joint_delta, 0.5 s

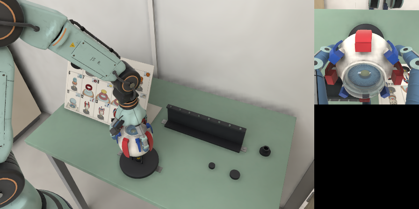R joints 24 12 125 5 35 -89, 333 -157 952, 0 -1 -100, 49 87 0, 121, tips 0 -70 147, 59 34 147, -59 34 147. Torso joints 276. Base. Camera -121 -520 1646, 62 36 -70, 45 -89 -6

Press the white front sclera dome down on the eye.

R501500500500500499479t500508502i485491502m515491502
